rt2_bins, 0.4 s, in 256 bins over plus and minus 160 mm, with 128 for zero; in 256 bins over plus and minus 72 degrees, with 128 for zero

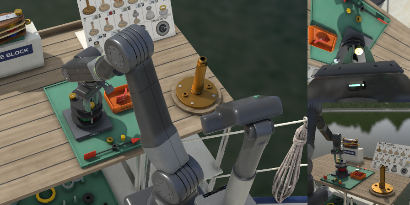R 526 87 161, 0 0 -100, -51 86 0, 33. Base. Camera -602 515 1580, 56 -34 -76, -46 -89 6

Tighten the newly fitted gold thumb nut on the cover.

0 128 128 128 128 127 206 182 128 128 128
